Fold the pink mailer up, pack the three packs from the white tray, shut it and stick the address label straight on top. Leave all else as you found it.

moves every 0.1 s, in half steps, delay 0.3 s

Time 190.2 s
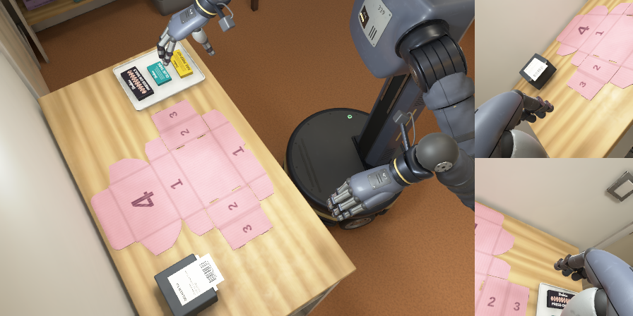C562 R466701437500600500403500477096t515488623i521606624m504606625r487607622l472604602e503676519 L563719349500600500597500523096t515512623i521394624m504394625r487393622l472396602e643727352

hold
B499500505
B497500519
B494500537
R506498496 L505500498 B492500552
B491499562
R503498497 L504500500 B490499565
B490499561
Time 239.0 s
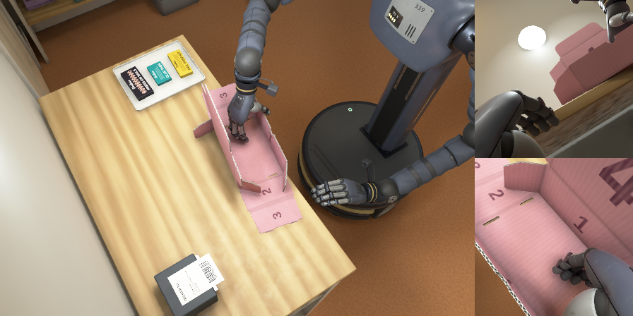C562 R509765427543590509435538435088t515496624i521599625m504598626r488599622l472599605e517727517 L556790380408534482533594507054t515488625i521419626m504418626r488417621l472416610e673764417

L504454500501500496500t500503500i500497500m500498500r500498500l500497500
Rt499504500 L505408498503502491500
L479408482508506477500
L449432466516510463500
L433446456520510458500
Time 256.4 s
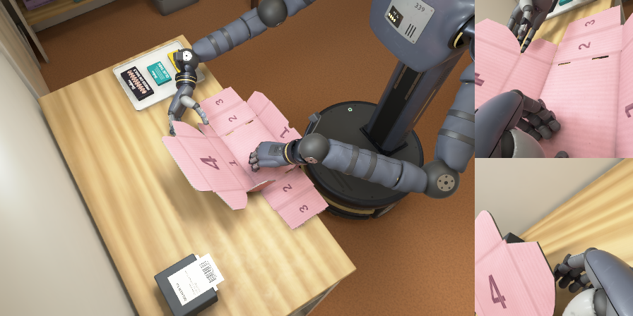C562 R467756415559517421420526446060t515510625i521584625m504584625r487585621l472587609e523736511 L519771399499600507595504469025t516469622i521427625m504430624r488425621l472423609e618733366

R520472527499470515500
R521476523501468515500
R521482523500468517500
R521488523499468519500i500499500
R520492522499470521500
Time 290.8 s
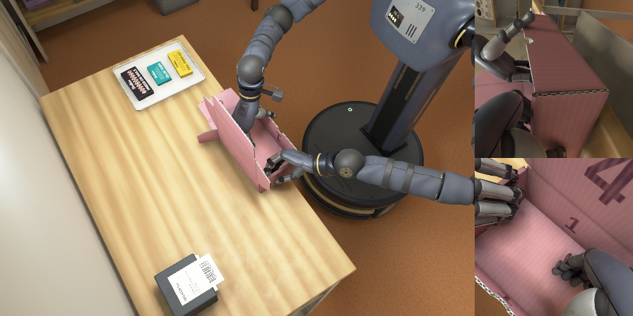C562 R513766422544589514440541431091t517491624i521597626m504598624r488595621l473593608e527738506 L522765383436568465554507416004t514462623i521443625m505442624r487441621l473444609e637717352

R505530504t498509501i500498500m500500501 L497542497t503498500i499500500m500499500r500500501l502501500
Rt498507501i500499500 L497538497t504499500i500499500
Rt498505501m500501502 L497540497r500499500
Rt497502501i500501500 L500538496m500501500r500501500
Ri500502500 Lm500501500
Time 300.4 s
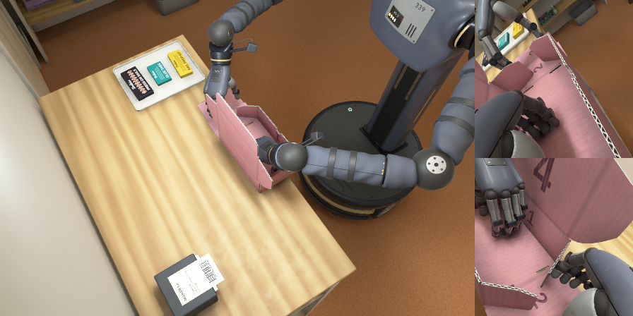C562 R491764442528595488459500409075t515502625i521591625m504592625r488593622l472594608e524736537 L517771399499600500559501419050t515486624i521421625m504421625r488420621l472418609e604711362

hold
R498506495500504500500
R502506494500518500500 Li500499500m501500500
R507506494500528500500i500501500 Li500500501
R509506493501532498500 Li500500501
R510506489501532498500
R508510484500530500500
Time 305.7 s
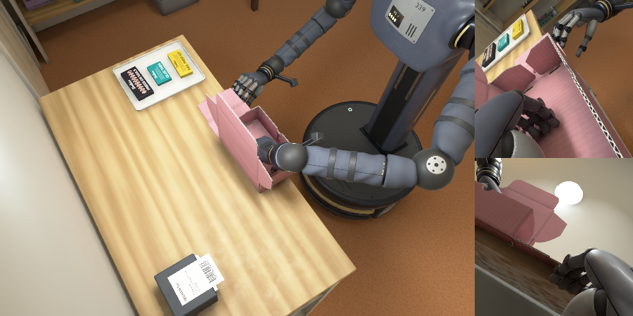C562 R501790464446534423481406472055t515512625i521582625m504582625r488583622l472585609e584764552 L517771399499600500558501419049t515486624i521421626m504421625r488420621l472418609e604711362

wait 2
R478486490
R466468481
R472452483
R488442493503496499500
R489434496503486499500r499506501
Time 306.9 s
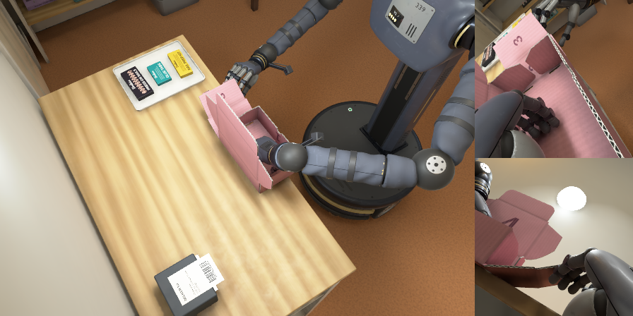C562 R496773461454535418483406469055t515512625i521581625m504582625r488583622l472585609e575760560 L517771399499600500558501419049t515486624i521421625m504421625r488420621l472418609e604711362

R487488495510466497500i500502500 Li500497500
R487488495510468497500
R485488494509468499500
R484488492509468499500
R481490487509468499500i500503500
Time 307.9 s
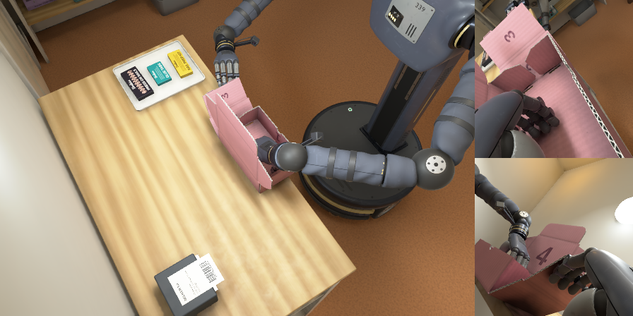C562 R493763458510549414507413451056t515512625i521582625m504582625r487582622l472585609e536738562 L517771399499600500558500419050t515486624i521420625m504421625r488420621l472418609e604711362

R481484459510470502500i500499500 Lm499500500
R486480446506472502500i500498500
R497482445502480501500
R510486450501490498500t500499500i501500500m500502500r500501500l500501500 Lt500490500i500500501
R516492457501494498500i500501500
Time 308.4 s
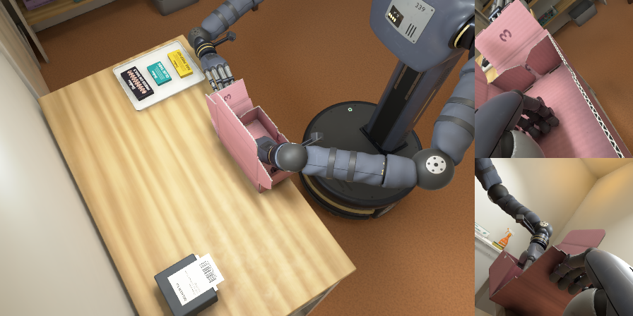C562 R489759452534557425524418448056t515512625i521584625m504581625r487582622l472585609e523732544 L517771399499600500558501419050t516486624i521420625m504421625r488420621l472418609e604711362

R518496458498496499500
R519502456
R520510456
R519518460506502502500i500502500
R518522462509502505500i500503500
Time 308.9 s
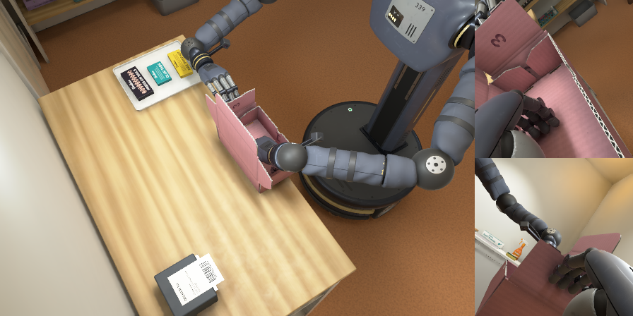C562 R493755439542558430530418451056t515511625i521581625m504583625r487583622l472586609e519731532 L517771399499600500558501419050t516486624i521421626m504421625r488420621l472418609e604711362

R512518474508500503500
R502512488
R496508494502500501500i500499500
Li500500499
hold
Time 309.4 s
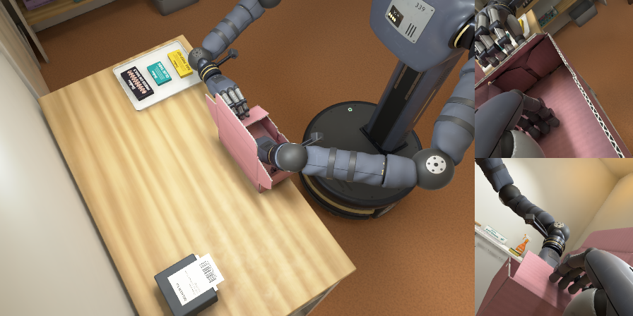C562 R498757431541561432532421448057t515511625i521584625m504583625r487583622l472586609e520732529 L517771399499600500558501419050t516486624i521421626m504421625r488420621l472418609e604711362

R498506495504500501500m500500501
R499508487512500507500
R501510479523502513500 Lt499490500
R501510479527504519500
R502512484527504520500t500501500i500499500r500497500l500497500 Li500500501
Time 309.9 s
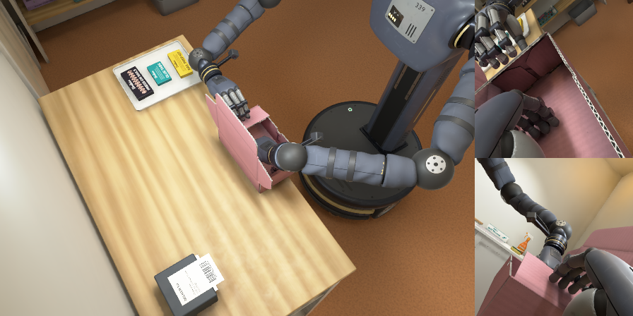C562 R498758430540563433533422446057t515511625i521583625m504583625r487583622l472586609e520732529 L517771399499600500558500419050t516486624i521420625m504421625r488420621l472418609e604711362

R499512487523506524500m500499500r500499500l500499500
R499514487522508527500r500498500l500498500
R497514490519510530500t500507499i500496500m500498499r500496500l500496500
R497514490514510531500
R495514492510508529500t500507500i500495500m500497500r500496500l500496500
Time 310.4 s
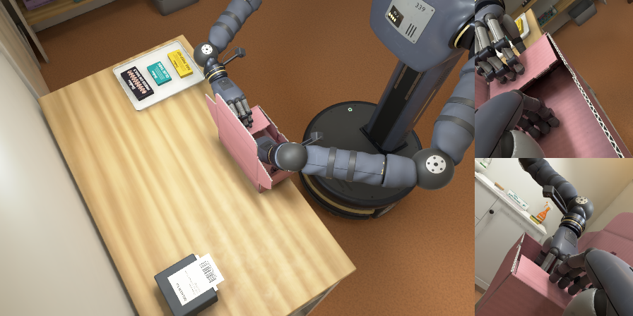C562 R499760427523583448543444429057t515511625i521582625m504583626r487581622l472584610e516725532 L517771399499600500558500419049t516486625i521421626m504421625r488420621l472418609e604711362

R492514493509506529500t500506500i499495500m500497500r500496500l500496500 Lt500490499i500500499
R491514495506506530500m500497500
R491516495504506529500t499505500i499495500m500497500r500497500l500497500
R491516497503506527500i500494500m500497500r500497500l500497500
R491516497501504526500t499504500m500497500r500497500
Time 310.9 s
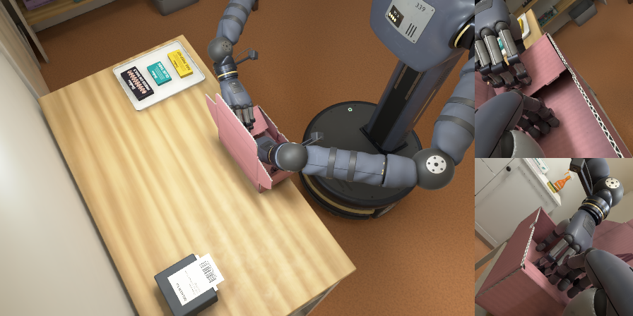C562 R498763426494590457551466421047t516518624i521579625m504579625r487576622l472578610e513718536 L517771399499600500558501419049t515486625i521421625m504421625r488420621l472418609e604711362

R488514498499504525500t500504499i500494499m500497500r500497500l500497500 Lt500491500i500500501
R487514500498504523500t500505499i500494499m500497500r500497500l500497500 Lm501499501
R487512500496502522500m500497500r500497500l500497500
R487512500495502524500t500503500 Li500499500
R489510500496502522500t500504500i499495500m500498500r500498500l500498500
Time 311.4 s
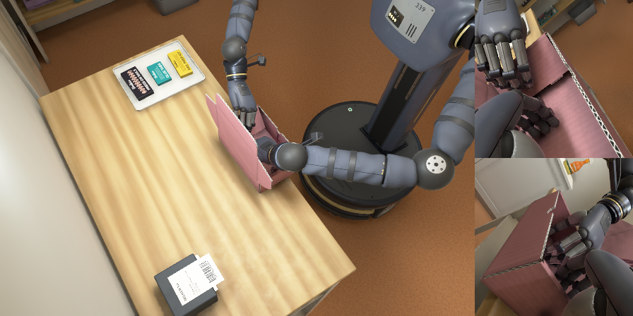C562 R496765425469586458554480418037t515523624i521575625m504575625r488571622l472574610e512714539 L517771399499600500558500419049t516485624i521421625m504421625r488420621l472418609e604711362

R489508500497502520500t500505499i499494500m500498500l500498500
R487510500499500519500t500506499i500493500m500497500r500498500l500497500 Lt500491499
R489510500499500519500t501506499i500491499m500496500r500497500 Lm500500499
R489506502498502516500t501506499i500492499l500497500
R489504502498500510500t501507498i499491498m500496499r500497500l500497500 Lt500492500m499500500
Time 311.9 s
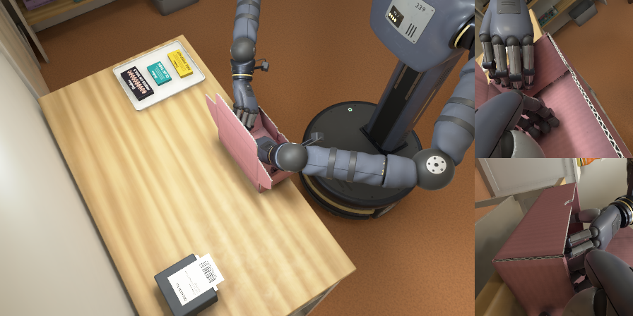C562 R494766426452575456556488418028t515529623i521572625m504571625r488568622l472570610e512713542 L517771399499600500558501419049t516485624i521421625m504420626r488420621l472418609e604711362

R487502500497500503500t500507498i499490498m500496499r500497500l500497500
R485498499t500508498i499489498m500496499
R485496499496502499500i500488497l501498500
R485494499495502496500t500510497i500488497m500496499r500498500 Lt499492500i501500500m501500500
R487492500493500495500t499511497i499486497m500495499l500498500
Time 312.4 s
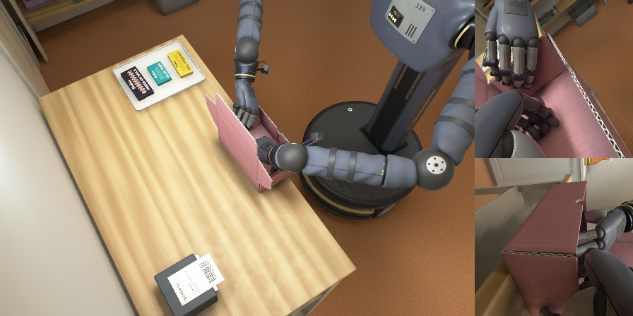C562 R493766426445569454557491419018t516534622i521569625m504567624r488564622l472566610e513715543 L517771399499600500558501419050t516486624i521421625m504420625r488420621l472418609e604711362

R487490500495500496500t499512496
R490492498496500499500t499515495i499486496m500495499r500497499l500498500
Rt499517494i499485496m500494499r500496499 Lt500495501
Rt499518493m500494498l500498500
Rt500520492i499485495m500494498 Lt500498501i500501501
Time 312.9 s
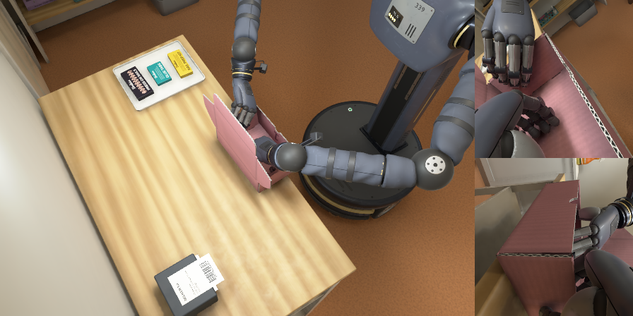C562 R492765427447569451557487419016t517535623i521567626m504565625r487563622l472563610e513714544 L516771400498600500558501419048t515483624i521420625m504420625r488420621l472418609e604711362

Rt500522491i500484495m500494498l500498500 Lt500500501
Rt500524491r501496499 Lt500501501
Rt500525490i499484495m500493498 Lt500502501i499501500
Rt500526489i499483495 Lt500503501
R499494497499500497500t500527488i499482494m500493497 Lt500504501
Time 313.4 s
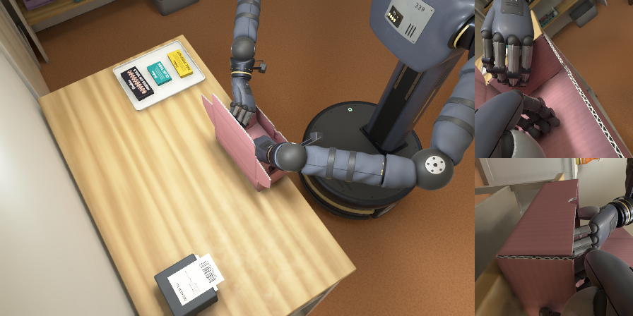C562 R491765427446569451557487419015t516534623i522565626m504563625r487561622l472560610e513714544 L516771400498600501558502419045t515481624i521421626m504420625r488420621l472418609e604711362

R499492497497500497500
R497490497495500496500t501529487i498482493r500496498 Lt501505500
R497490497 Lt501505500i500499500
Rt501531485i498481493m501492497r500495498 Lt501505500i500498500
R499492497498500499500 Lt501505500m499500500
R499494497t501534483i500481493m501490496l500498500 Lt501505501i500497501
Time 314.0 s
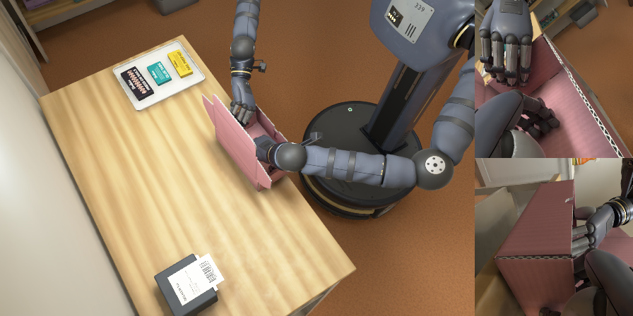C562 R491764427448569450557484419015t516534624i522564626m504563625r488561622l472560610e513713545 L516770400498600502558503419046t515483625i521422625m504420625r488420621l472418609e604712362

Rt501534483r501494498 L509540493t501506501i500496501m499499501
Rt501535482m500491497
Rt501536481i498484494 Li500495501
Rt501536480 Lt501507501
Rt501537479i498486494m500491496r500493497l501497499 Li500494501
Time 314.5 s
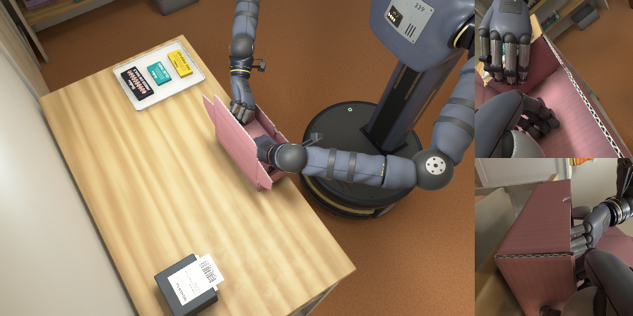C562 R491763427448568449557483419009t517536623i522559625m505560624r487561622l472559610e513712545 L516770400497600503558504419046t515484624i521423625m504421625r488420621l472418609e605712362

R502498494t502538478i499485493 Lt501508500
R502506494504500501500 Li500493501
R501514496509500505500t502537479i499486494l501499500 Lt501509500m500498501
R502518494511500506500t501535481i498487495m500492497r501494498 Lt501509501i501492501
R502520494511500506500t500532483i498488495m500493497 Lt501510501
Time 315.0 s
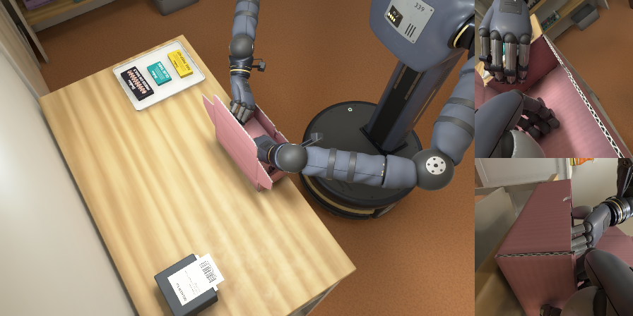C562 R491763427448568449557483419005t517538623i521555624m504558624r487561622l472557609e513712545 L516770400497600503558504419046t515484624i521423625m504421625r488420621l472418609e605712362

R503524497t498527487i499490496m500494498r501496499
R503526499504502501500t498522490i500492497m500495498 Lt501505502i500497500m500501500
R500532500t498519492i500493498m500496499r500497499 Lt501488499i499506499m500504499
R500538500t498516494i500495499l503501500 Lt501474495i499514498m500508498
R500544500t498515495m501497499 Lt503462489i499521497m500511497
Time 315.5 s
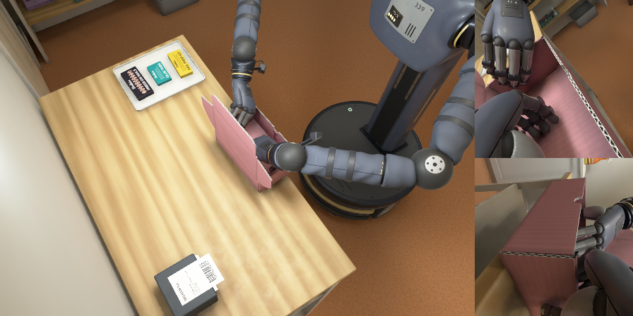C562 R491766427444568453558492419004t516539623i520557624m504559625r488560621l471555609e513714543 L516771400498600501558502419052t515485624i522415626m504420626r488420621l472418609e604712362

R498548499506500496500t500512496i500496499r500498499l503500500 Lt502469492i500517498m500506499
R498548499t502505499i500499500m500499500r500499500l503499500 Lt499517503i501500501m500494501r500501500l500501500
R496548500t503500500i500501500m499501500r500501500l503499500 Lt498532508i501495502m500490502r500500501
R496548499l504499500 Li501493502
R497544501 Lt499522504i501493502
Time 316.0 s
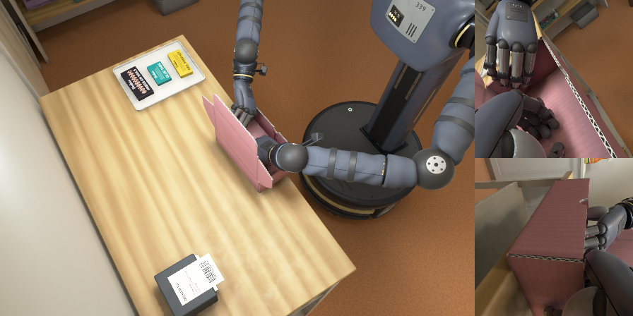C562 R491767426442567453557492419005t511538623i520557625m504559625r487560621l467557609e514717543 L516771401497600502558504419011t517454617i520425624m504430623r488420621l472418609e605713362

Ri500499500m500499500r500498500 Lt498524503i501493501l500499500
Ri500499500m500499500r500498500l503497499 Lt498525502i501493500r500500499
Rt504505499 Lt499526502
Rt504506499l503496499 Lt500526501
R492538504t505506498l503496499 Lt500525501i500501500
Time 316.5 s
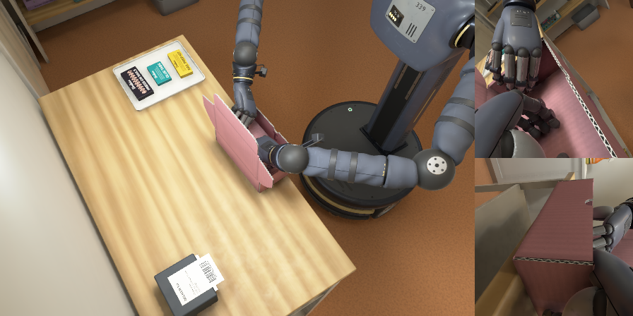C562 R492769426444569454557492419009t511534624i520558625m503559625r487560621l467559610e514717542 L517771400497600503558504419036t516473623i521422626m504420625r488420622l472419609e605713362

Rt505507498l503495499 Lt501523500i499503500
Rt505508498l503495499 Lt501521500i499504500
Rt505508498l503494498
Rt505509497l503494498 Lt501514500
Rt504502500i501497500m501496500r500497501l506494499 L504532489t502509500
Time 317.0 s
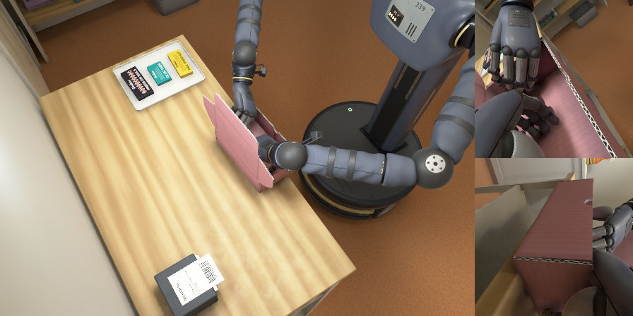C562 R492769426445569454558492419008t512535624i520557625m503558625r487559621l467558610e513716542 L516771401498600501558502419053t514487624i521418626m504420625r488420621l472418609e604712362

R495530502t503500500i501496500r500496501l506496500 L502522490t502504500
R495522502t502499500m501495500r500495500l505497500e501504503 L497508490503498499500t502499501
R495514502500502500500t501500500i500495500m500499500e500498504 L495494492503496499500t501495501i500503500
R495506502t502517495i499494497m500497498l502497499e502500505 L493484495502496501500t500493501i500503500
R497506503500500500500t505534486i498486493m500494496r501496499l501497499e503504503 L496482500t499490500i500501500
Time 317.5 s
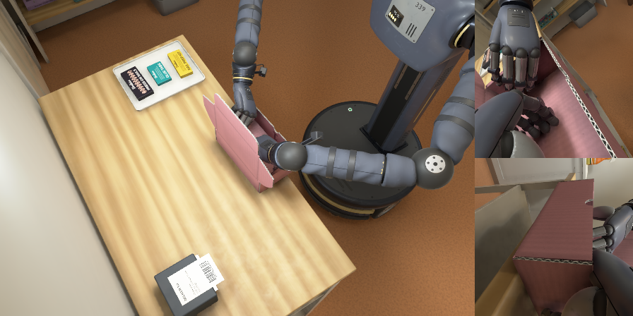C562 R492769426445569454558492419007t514533624i521555625m504556625r487557622l469557610e513716542 L516771401498600501558502418065t515500624i521419625m504420625r488420621l472418609e604712362

Rt507544476i498481489m501490494r501495498l500497499e502504501 L499492502t499490499
Rr501494497l500497499 Li500499500
Ri500478489m501489495l500497499 Lt500495499
R502506501t506541477
Lt500498500
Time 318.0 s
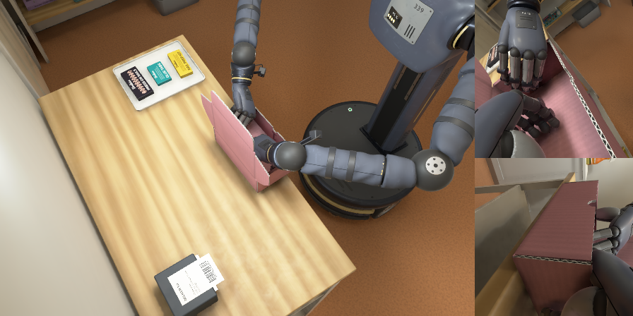C562 R491769426445570454558492419004t514535624i520553625m504554624r488555622l471555610e513715542 L515768400499600502560502420054t515490625i521422626m504420625r488420621l472418609e604710361

Rl500497499
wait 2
B505500500
L500502500 B517500500
B532500500
Lt500500501 B540500501
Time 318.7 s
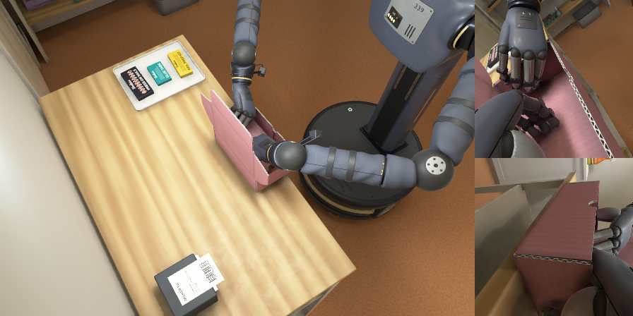C562 R491769426445570454558493419003t515535624i520553625m506554625r487554621l470554609e513715542 L515768400498600502560502420049t515485624i521421625m504420625r488420621l472418609e604710361

B539500501
Lt500501500 B527500501
hold
hold
Lt499502500
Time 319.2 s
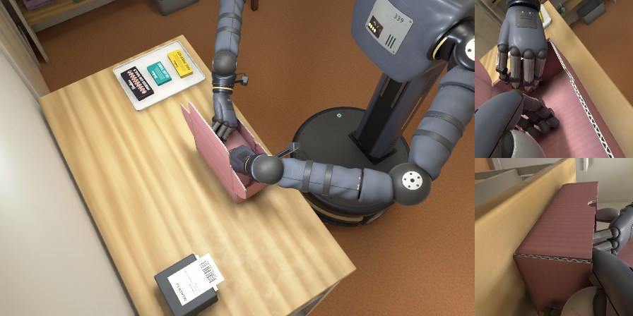C562 R476769416445570454558493419003t514535624i520553625m506553624r488554621l470554609e500715534 L500769390499600502560502420049t515485625i521421625m504420625r488420621l472418609e591710353

L500502500
hold
Lt500501500
hold
hold
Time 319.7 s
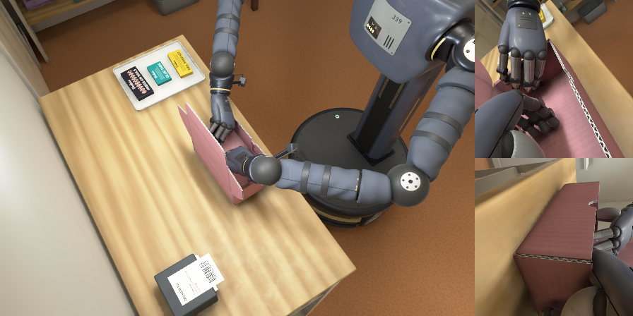C562 R476769416445570454558493419003t515535624i520553625m506553625r488554621l470554609e497715532 L500769390498600502560502420050t515486624i521421625m504420625r488420621l472418609e589710352

R498502499500500500500t504539480i500480490r501496498l499498500 L496510499
Rt501519493i500491496m499496498r500498499l500499500 L494518498500502500500
R496504499t500499500i500501500m500501500r500501500l501500500 L492522497
R496496500499500497500t500499500i500502500m500502500r500502500l500501499 L494520498500502500500
R499462504506500489500t500498500i500503500m501503500r500503500l500501499 L496516499
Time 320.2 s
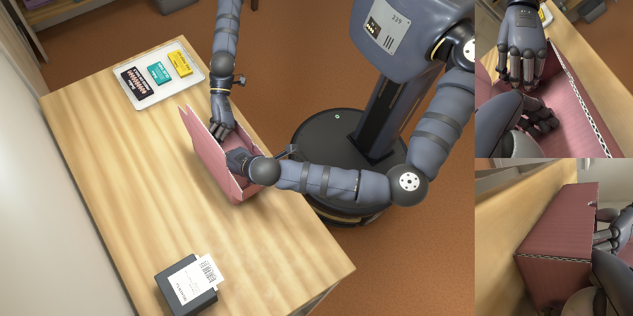C562 R476769416445570455558494419003t514535624i520553625m506554625r488554621l469554610e497715532 L500770390498600502560502420050t515486624i521421625m504420625r488420621l472418609e589711352

R500422504516500480500t500497500i500504500m501504500r500504500l501501499 L499516497
R503410503524502470500t500492500i500511500m500510500r500510500l501510499 L501516498502502501500t496499500
R511424500528502464500t501485500i500519499m499516499r500518500l501517500 L503508497
R528452487530502460500t501484500i501522500m499520500r500515500l500521501 L511464498t495498500
R541474475530502460500i501514500m499514500r500512500l500514501e486470435 L520410499t497495500i500504500m500504500r500504500l500504500
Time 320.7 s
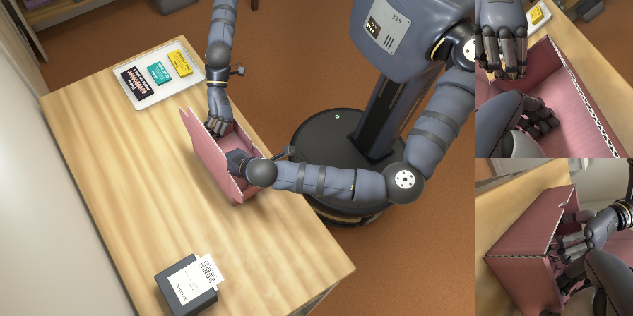C562 R476759417452579462557495418012t514531624i520558625m506558625r487559622l471556609e495710532 L498771390499600501559502419052t518487624i521421625m504420625r488420621l472418609e587712353

R550486467528502459500t500495500m499507501r500507500l501510500 L529378498504496501500t500495500i500505500m500505500r500505500l500505500
R553494466527502461500 L538384490509488499500t502495500
R547524471523502466500 L541418475520476497500t502489499i500505499
R535560475519502473500 L542452460531466497500t501499500i500501500
R518594485510500485500 L544472450534458495500
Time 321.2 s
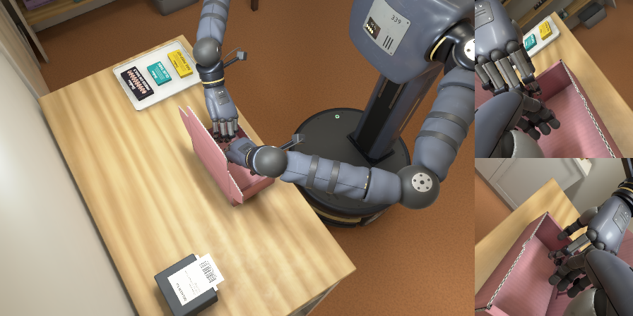C562 R487750413485598487554497416050t515514624i521579625m505579625r487578622l472580610e491700518 L503752389498600503560503420043t514483624i521425626m504424625r488424621l472422609e591704348

R506606496 L546474451534458495500
R501580503 L547474453533458497500
R501544503 L547474453533458497500
R500528500 L548476452534460495500
R499538502 L541478451533462497500t500504500i500495500m500496500r500496500l500496500
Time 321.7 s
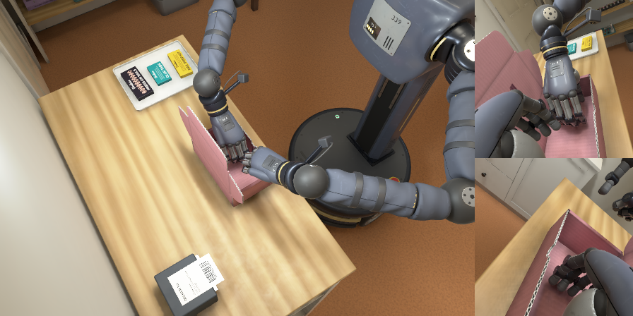C562 R494770409502600498553498415050t515514624i521579625m504579625r487579622l472582609e494709505 L515740379496595530584520449039t515480624i521426625m504425625r488425621l472423609e612702340

R499540504 L516480457533472510500t500511500i500489500m500490500r500490500l501493500
Rt499503501 L489480462531484526500t500510500
Rt499504501 L464482465529494538500
Rt499505501m500501500 L452484469525500543500l500497500
L448486472523502547500l499497500
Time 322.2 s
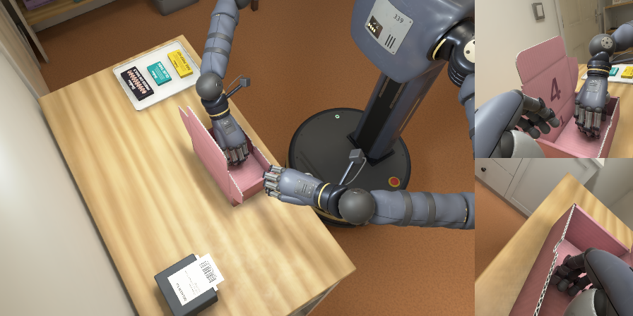C562 R494771408500600498553499415053t515511624i521579625m504579625r487579622l472582609e494710504 L525732368478581554593534486052t515487624i521419626m504419625r488419621l473418609e634702337

L446488474522502549500
Rt500509500i500496500m500498500 L446488474523502547500l500499500
Rt500516499i500493500m500496500 L444488479523504547500
Rt501520497i500490499m500495499 L431490496520502539500
L422492509515502529500
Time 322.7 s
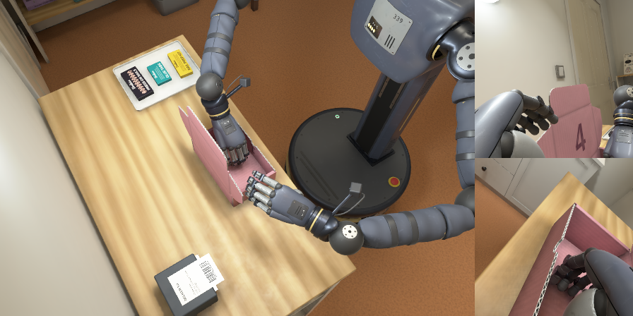C562 R494771409499600499552500415053t515512624i521580625m504579625r487579622l472582609e494710504 L512725361449551569570571499060t515491624i521415625m504416625r488415621l472413609e629719343

Rt500516499i500493500m499500500 L445494510509502516500
Rt500510499i500499500 L478500502502500505500
Rt499506500i500502500m500503500
Rt499504500i500503500m500503500 L498506495
Rt499504501i500504501
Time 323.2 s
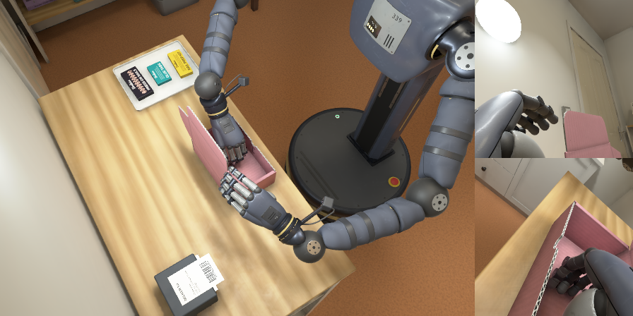C562 R493771409500600499552499415043t517516624i521573625m504575624r487579622l472582609e494710504 L498721362440526576548588508061t515491624i521415625m504416625r488415621l472413609e608732353

Rt499504501i500505501
Rt499503501m500501501 L493506495
Ri500505501 L490506492
Rt499503501 L489506494
Rt499503500m500501500 L491506497
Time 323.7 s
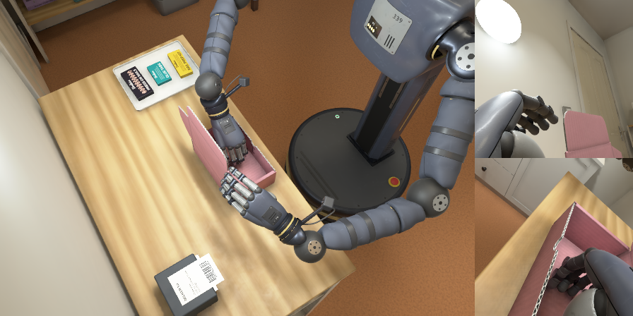C562 R494771409500600499552499415047t516514624i521573625m504578625r487579622l472582609e494710504 L498721361440526575547588508061t515491624i521415625m504416625r488415621l472413609e609732353

hold
hold
Rt499503501
L482504508501500498500
R500538504499500497500 L455504528503500497500
Ri500505500 L443504545500498500500t500494500i500505500m500505500r500505500l500505500
